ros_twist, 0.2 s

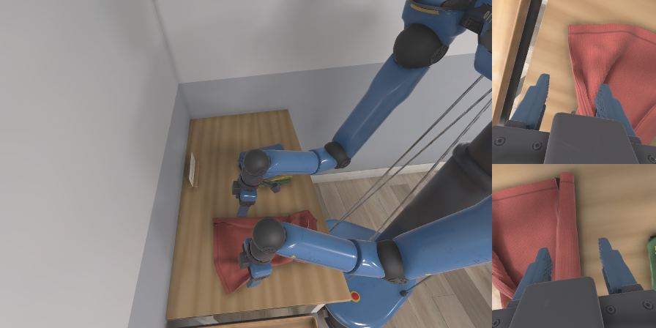R 581 -86 114, 28 0 -96, -1 -100 0, 60. L 578 135 103, 26 5 -97, 16 -99 0, 60. Base. Camera 563 336 815, -2 -65 -76, -99 11 -6

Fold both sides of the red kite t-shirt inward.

right_twist: {linear: {x: 0.084, y: -0.005, z: -0.023}, angular: {x: -0.01, y: 0.13, z: -0.04}}
right_gripper: {position: 0.052}
left_twist: {linear: {x: 0.057, y: 0.024, z: -0.018}, angular: {x: -0.14, y: 0.12, z: 0.13}}
left_gripper: {position: 0.054}
cmd_vel: {linear: {x: 0.000, y: 0.000}, angular: {z: 0.00}}
